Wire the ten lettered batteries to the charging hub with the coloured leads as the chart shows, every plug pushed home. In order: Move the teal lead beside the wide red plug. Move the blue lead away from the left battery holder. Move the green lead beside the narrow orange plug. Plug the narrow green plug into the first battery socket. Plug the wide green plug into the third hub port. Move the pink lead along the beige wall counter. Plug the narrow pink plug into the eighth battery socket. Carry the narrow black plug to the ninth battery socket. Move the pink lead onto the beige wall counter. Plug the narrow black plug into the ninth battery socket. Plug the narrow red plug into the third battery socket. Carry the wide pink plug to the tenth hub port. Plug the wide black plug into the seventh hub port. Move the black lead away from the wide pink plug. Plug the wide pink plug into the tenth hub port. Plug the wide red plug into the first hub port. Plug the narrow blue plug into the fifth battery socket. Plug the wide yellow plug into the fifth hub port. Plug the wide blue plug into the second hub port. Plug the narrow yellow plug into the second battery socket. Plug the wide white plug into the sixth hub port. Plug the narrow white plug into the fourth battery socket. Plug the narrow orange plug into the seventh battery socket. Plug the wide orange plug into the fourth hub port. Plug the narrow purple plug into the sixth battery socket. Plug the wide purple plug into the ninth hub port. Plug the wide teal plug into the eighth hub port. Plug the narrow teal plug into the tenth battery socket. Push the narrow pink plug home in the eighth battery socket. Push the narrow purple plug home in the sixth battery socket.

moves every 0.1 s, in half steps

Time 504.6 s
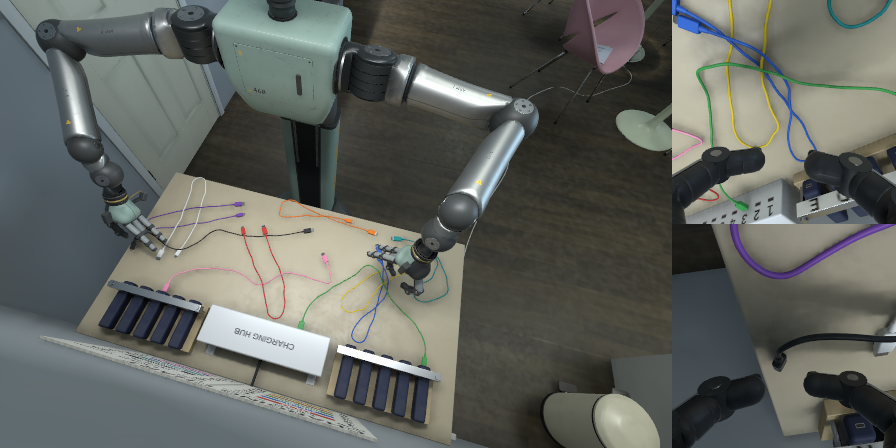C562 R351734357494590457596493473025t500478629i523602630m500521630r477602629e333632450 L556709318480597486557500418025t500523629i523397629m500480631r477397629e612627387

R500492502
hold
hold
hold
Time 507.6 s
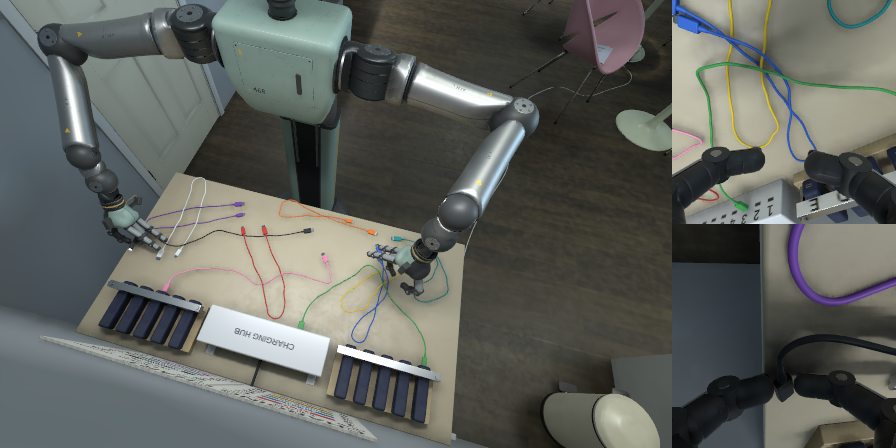C562 R348743356504590457599490489012t500484629i523599632m500514631r477603629e333634448 L556709318480597486557500418025t500523629i523397629m500480631r477397629e612626387

R502498502
R502488502500494500500i500505496
R502478500500490500500
R507482495500492500500
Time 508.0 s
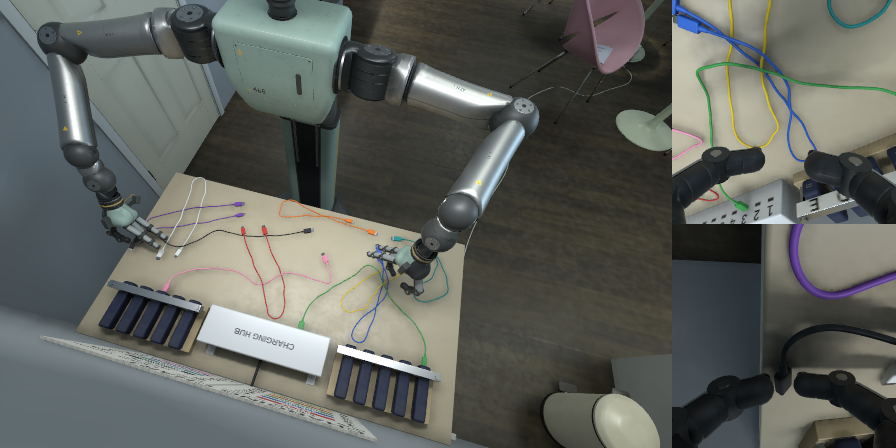C562 R348741356506590457599490493012t500484629i523602630m500514631r477603629e333633449 L556709318480597486557500418025t500523629i523397629m500480631r477397629e612626387

R511492492i500500499
R509502493
R500506498
R495506503
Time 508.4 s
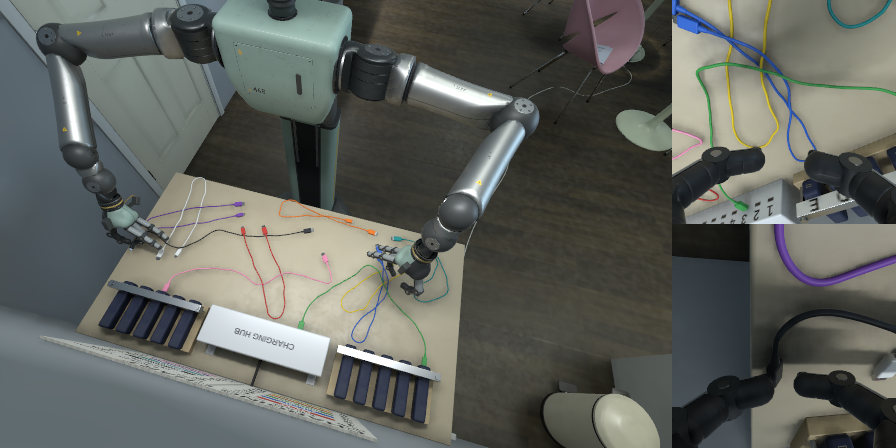C562 R350741354506590457599490495012t500484628i523602629m500514631r477603629e333633448 L556709318480597486557500418025t500523629i523397629m500480631r477397629e612626387

R495506503i500500501
Ri500501500
R500502502t500500501
Rt500500501
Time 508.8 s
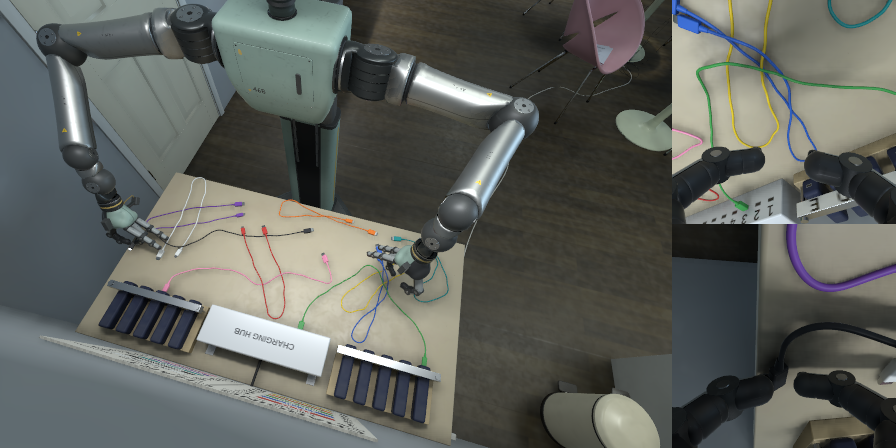C562 R349742355506590457599490495013t500484629i523603628m500514631r477603629e333633448 L556709318480597486557500418025t500523629i523397629m500480631r477397629e612626387

hold
hold
hold
hold
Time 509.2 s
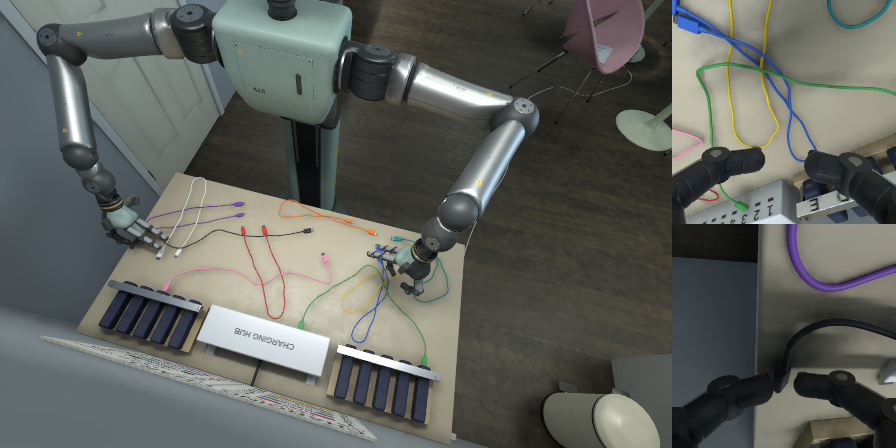C562 R349742355506590457599490495013t500484629i523602630m500514631r477603629e333633448 L556709318480597486557500418025t500523629i523397629m500480631r477397629e612626387

R500488502500504498500t500501499m500498499
R502480500501508496500t500503498i500499501m500495497r500497502
R512484500498508498500t500501499i500500499m500499499r500499500
R518494499500508500500t500503499i500499501m500496499r500498502
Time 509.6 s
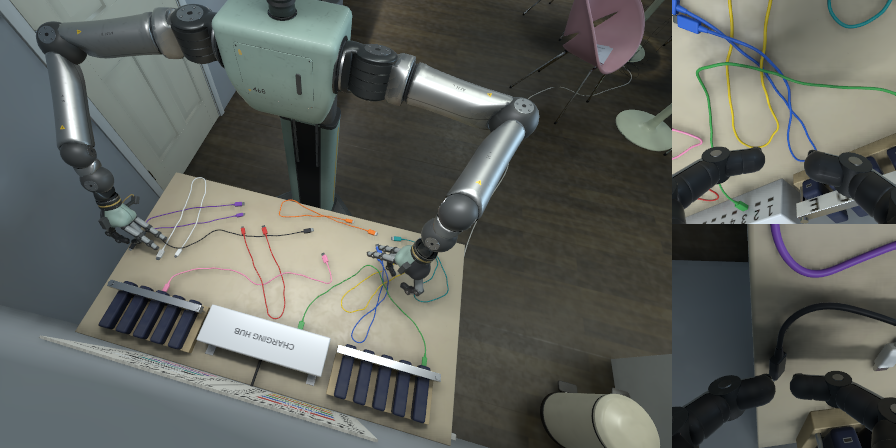C562 R350739354506590457599489490008t500485628i523602630m500511629r477601630e333633449 L556709318480597486557500418025t500523629i523397629m500480631r477397629e612626387

R514498498t500500501i500501499m500502502r500502499
R506500499i500503497
R500506502i500503497
R497510504
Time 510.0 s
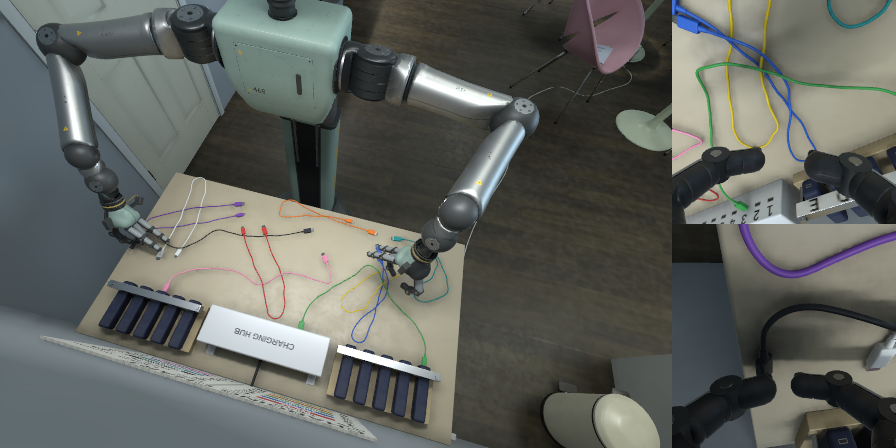C562 R352739354505590457599489488009t500486629i523601631m500513631r477603629e333633447 L556709318480597486557500418025t500523629i523397629m500480631r477397629e612626387

R495510503i500503497
R493508505
R491508505
R491506505
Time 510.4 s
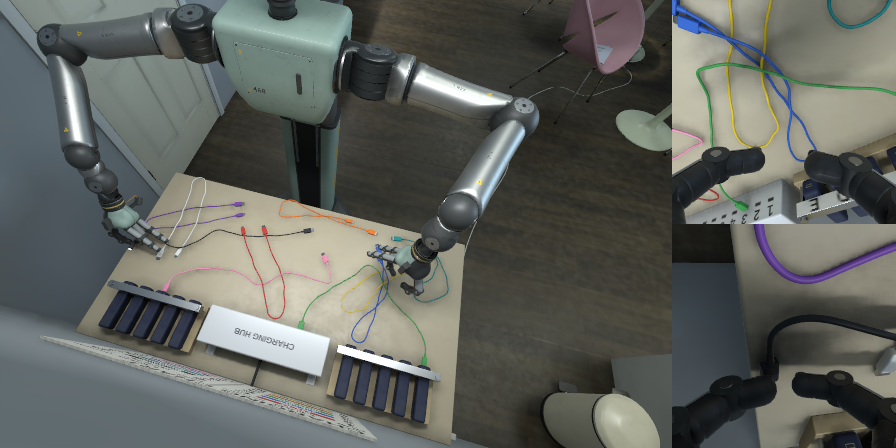C562 R350741354505590457599489488010t500486628i523600631m500513631r477603629e333633448 L556709318480597486557500418025t500523629i523397629m500480631r477397629e612626387

R493504505t500499501
R491500505
hold
R497498504
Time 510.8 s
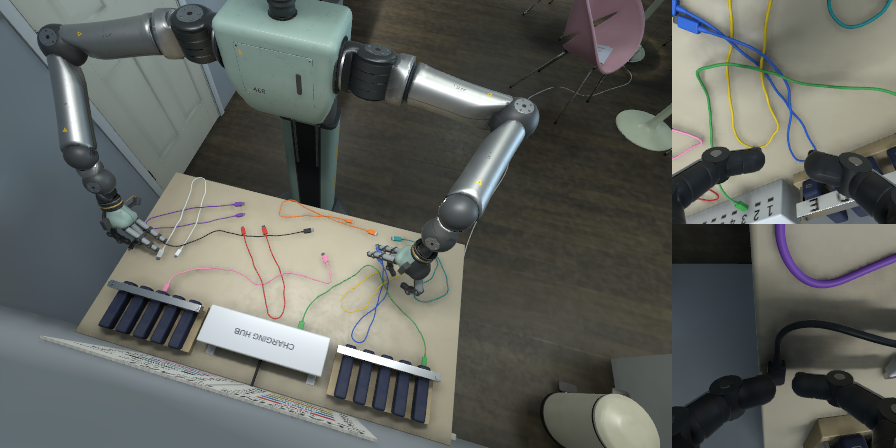C562 R348741355505590457599489488010t500485629i523600631m500513631r477603629e333634448 L556709318480597486557500418025t500523629i523397629m500480631r477397629e612626387

hold
hold
hold
R498498502
hold
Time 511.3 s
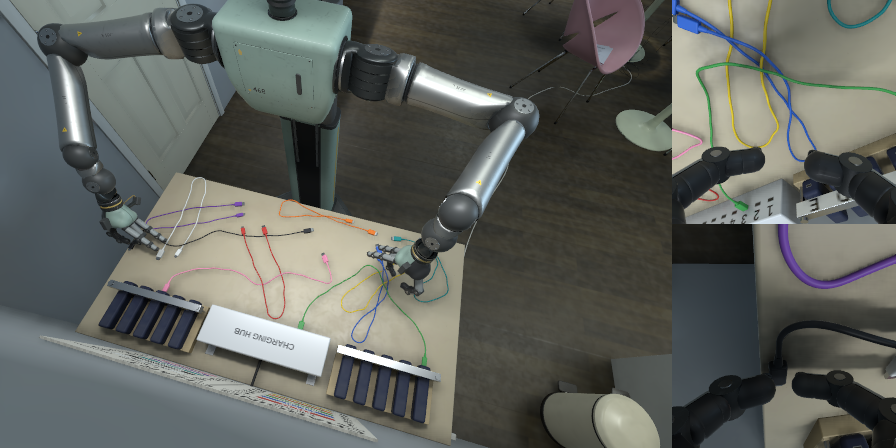C562 R348741355505590457599489488010t500485629i523600631m500513631r477603629e333634448 L556709318480597486557500418025t500523629i523397629m500480631r477397629e612626387

R498500502
Re499492492
R498504502
R498502502
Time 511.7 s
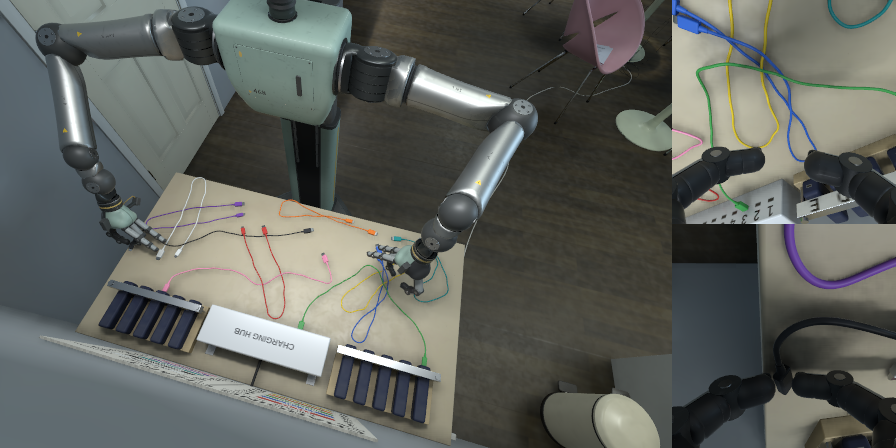C562 R348742355505590457599489488010t500485629i523600631m500513631r477603629e333633447 L556709318480597486557500418025t500523629i523397629m500480631r477397629e612627387

R497504504
R495502503
R495502503t500501500
R495502503i500502498
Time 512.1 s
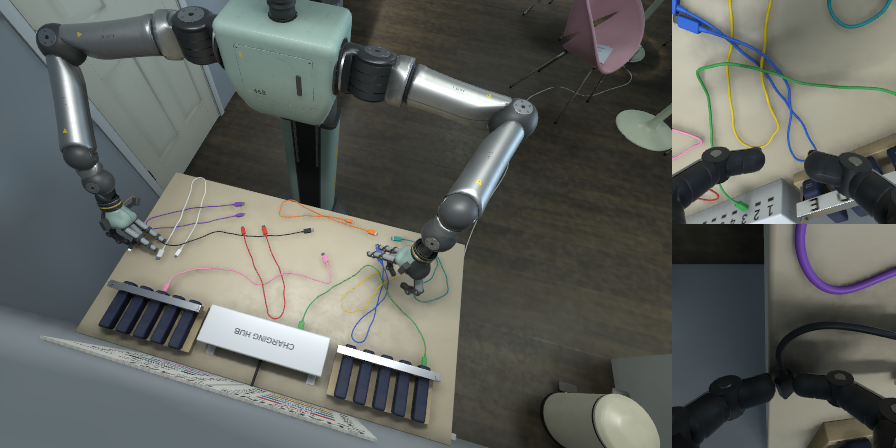C562 R347743355505590457599489488011t500485629i523600631m500513631r477603629e333633447 L556709318480597486557500418025t500523629i523397629m500480631r477397629e612627387

hold
Ri500503497
hold
Ri500504496
Ri500504495m500499499
Ri500505495
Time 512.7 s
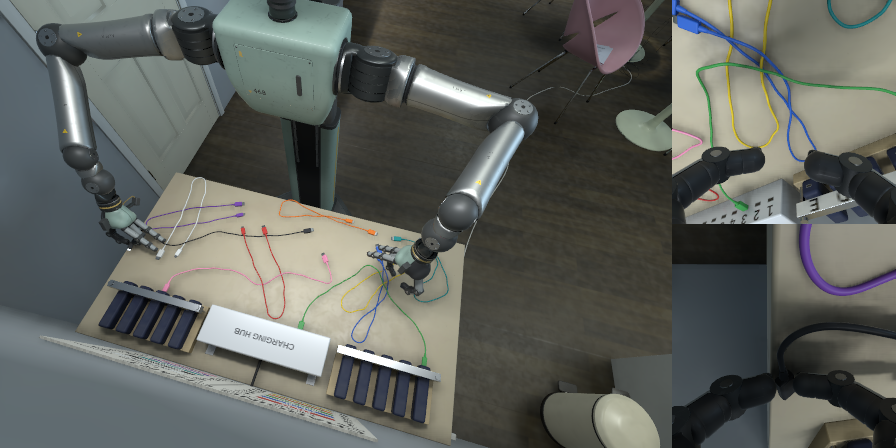C562 R347743355505590457599489488010t500486629i523601631m500513631r477603629e333633448 L556709318480597486557500418025t500523629i523397629m500480631r477397629e612627387

Rt500499500i500505494
R500500502i500504495
Ri500502498
Ri500501499
